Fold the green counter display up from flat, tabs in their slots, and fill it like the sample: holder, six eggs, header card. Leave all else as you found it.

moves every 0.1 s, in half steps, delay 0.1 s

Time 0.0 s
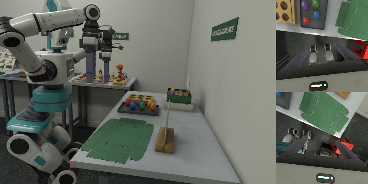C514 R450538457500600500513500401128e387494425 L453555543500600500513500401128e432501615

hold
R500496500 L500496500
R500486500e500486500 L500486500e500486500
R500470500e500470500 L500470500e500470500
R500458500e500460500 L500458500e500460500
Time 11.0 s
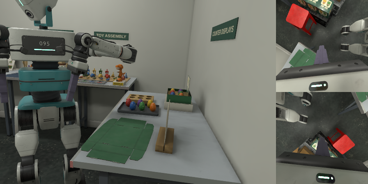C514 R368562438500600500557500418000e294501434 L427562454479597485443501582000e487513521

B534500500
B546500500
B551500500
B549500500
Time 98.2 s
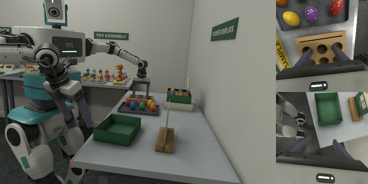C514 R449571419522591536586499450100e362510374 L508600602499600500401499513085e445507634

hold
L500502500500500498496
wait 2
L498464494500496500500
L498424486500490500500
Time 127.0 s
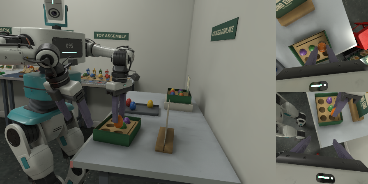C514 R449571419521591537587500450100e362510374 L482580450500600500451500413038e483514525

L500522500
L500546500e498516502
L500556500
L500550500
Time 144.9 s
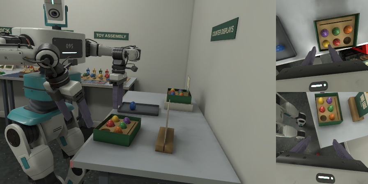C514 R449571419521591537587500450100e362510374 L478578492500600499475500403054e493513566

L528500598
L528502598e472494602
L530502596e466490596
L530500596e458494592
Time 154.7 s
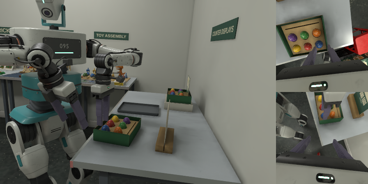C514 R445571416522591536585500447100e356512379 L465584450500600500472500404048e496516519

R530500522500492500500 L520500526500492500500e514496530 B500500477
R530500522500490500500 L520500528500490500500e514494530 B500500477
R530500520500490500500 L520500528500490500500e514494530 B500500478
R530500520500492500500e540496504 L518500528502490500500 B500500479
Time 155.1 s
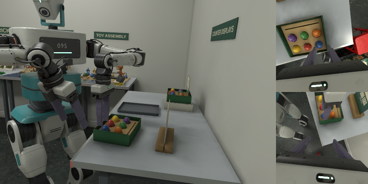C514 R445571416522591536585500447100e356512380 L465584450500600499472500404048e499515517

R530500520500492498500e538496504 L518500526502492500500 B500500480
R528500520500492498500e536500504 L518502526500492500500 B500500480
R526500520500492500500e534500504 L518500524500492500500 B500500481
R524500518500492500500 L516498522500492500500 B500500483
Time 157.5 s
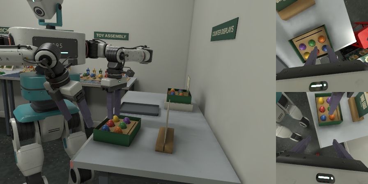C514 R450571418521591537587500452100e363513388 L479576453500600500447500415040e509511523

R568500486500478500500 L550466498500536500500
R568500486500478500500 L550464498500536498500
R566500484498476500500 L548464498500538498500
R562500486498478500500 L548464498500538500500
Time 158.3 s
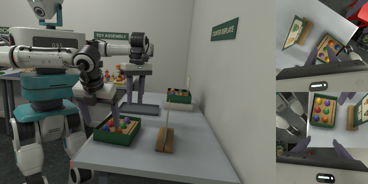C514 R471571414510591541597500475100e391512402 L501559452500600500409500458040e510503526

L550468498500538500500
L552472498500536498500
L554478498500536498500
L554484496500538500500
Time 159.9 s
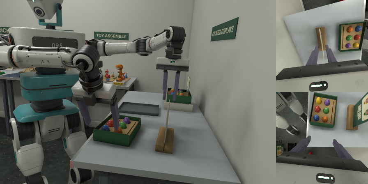C514 R471571414510591541597500475100e390512401 L536554451500600500402500520032e508501519

L500526500
L500554500500502500500
L502562500
L502552500498500500468
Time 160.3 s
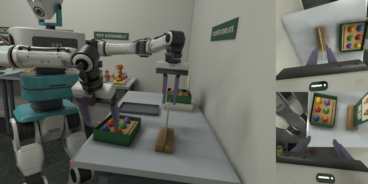C514 R471571414510591541597500475100e390512401 L536562451500600501402500521032e508505520

L500532500
L500514500
L500506500
hold
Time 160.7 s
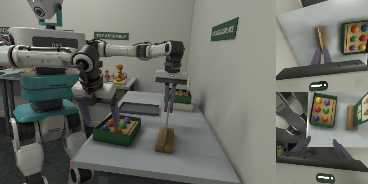C514 R471571414510591541597500475100e390512401 L536568451500600500402500521002e509508521

hold
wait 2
L500472500
L498440502e498466500
L486424508498502496500
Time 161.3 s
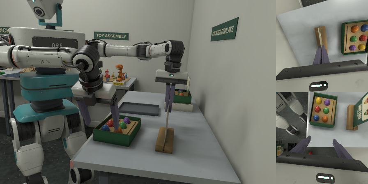C514 R471571414510591541597500475100e390512401 L536563451500600500402500521002e508504521

L470430516496502492500
L450448528494500488500
L432466538494500486500
L422484544494500486500
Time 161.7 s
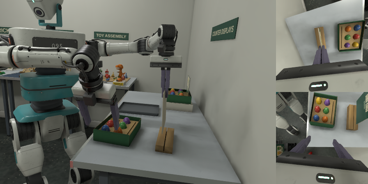C514 R471571414510591541597500475100e390512401 L529551455507600496403507522002e510500529

L416496546492500486500
L414500546492502486500e502498556
L414500546494502486500e500496542
R500500500 L414500546494500486500e498494528
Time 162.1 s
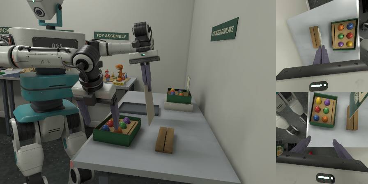C514 R471571414510591541597500475100e390512401 L509548466521597489405523521002e511500545

L414500546494500488500
L416502544494500490500
L422506536496500494500
L442516508
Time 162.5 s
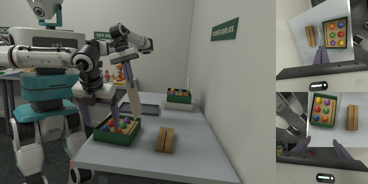C514 R471571414510591541597500475100e390512401 L490549475531594483408534520002e511499547

L464526476
L480532456
L488532452
L492524470
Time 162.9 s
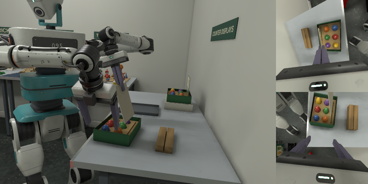C514 R471571414510591541597500475100e390512401 L483553471531594484408534520002e511500539

L498516492
L500508500
hold
hold
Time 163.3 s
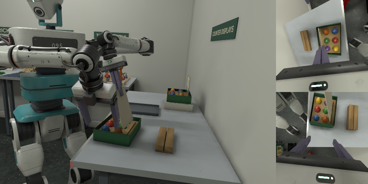C514 R471571414510591541597500475100e390512401 L482557468531594484408534520002e511502535

hold
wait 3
L512506498
L522514498
L520516500
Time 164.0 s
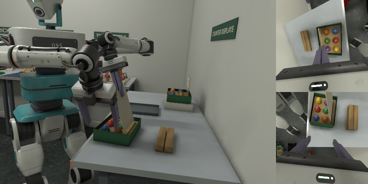C514 R471571414510591541597500475100e390512401 L485559467531594484408534520002e511503536

L512512500500502498500
L504508498
L500508500
L496506502
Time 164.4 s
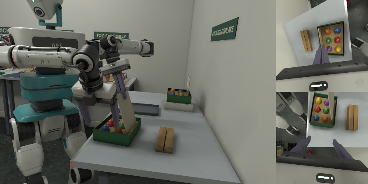C514 R471571414510591541597500475100e390512401 L486561467531594484408534521002e511504537

L496504502500500502500
L502502500500500506500
L510500498502500514500
L524498496506502524500
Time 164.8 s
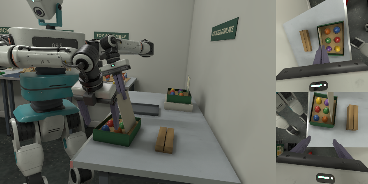C514 R471571414510591541597500475100e390512401 L487561467527595485407530521002e511504539

L538496494508502532500e500500534
L544498494508502534500e500498530
L542500494506504530500e500508516
L528502496504502520500e500508504
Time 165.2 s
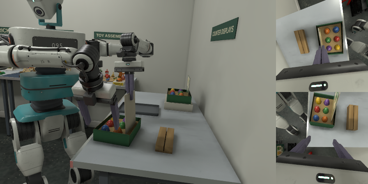C514 R471571414510591541597500475100e390512401 L495561466501600490403504524002e511505545

L514504500
L504506500502500500500
L502510496506500498500
L498518490510500496500
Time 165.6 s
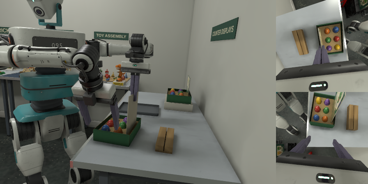C514 R471571414510591541597500475100e390512401 L497562465498600493403500524002e511506544

L496522488510500496500
L496522490508500498500
L498522492506502498500
L498516494
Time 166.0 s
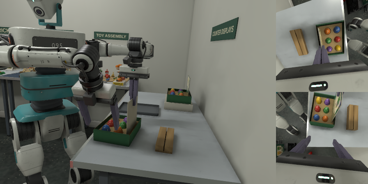C514 R471571414510591541597500475100e390512401 L497567463500600500403501525002e511507537

L500508498
L500504500
hold
hold
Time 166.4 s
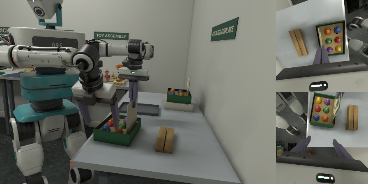C514 R471571414510591541597500475100e390512401 L497568463500600499403501525002e511507537

L500502500500500500524
hold
hold
hold
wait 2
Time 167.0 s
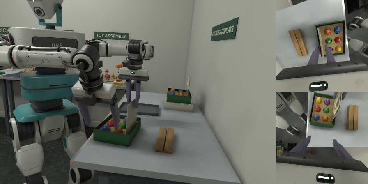C514 R471571414510591541597500475100e390512401 L497568463500600500403500525026e511507537

L500494500
L500464500
L498432504500500500540
L488430524500500500540
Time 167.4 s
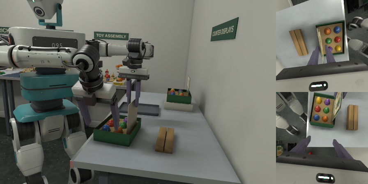C514 R471571414510591541597500475100e390512401 L497563463500600499403501525026e511505536

L480446548502500500540
L472460570502500502540
L464468582500500502520e496484566
L462472588
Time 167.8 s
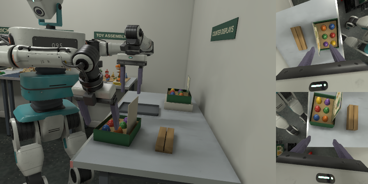C514 R471571414510591541597500475100e390512401 L491551475500600500403500525066e511501548

L464476584
L478486552
L492496518
hold
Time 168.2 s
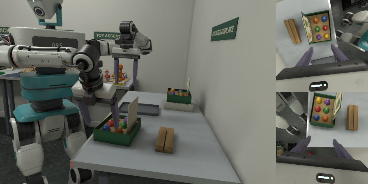C514 R471571414510591541597500475100e390512401 L485547489501600499403501525079e509500558

hold
hold
hold
hold
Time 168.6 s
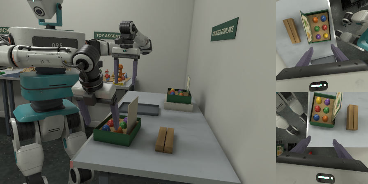C514 R471571414510591541597500475100e390512401 L485547489500600500403500525079e509500557

hold
hold
hold
hold
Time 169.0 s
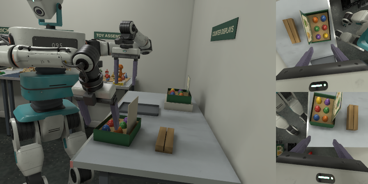C514 R471571414510591541597500475100e390512401 L485547489500600500403500525079e509500557

hold
hold
hold
hold
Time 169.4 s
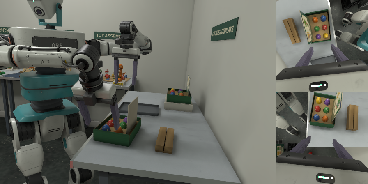C514 R471571414510591541597500475100e390512401 L485547489500600500403500525079e509500557

done
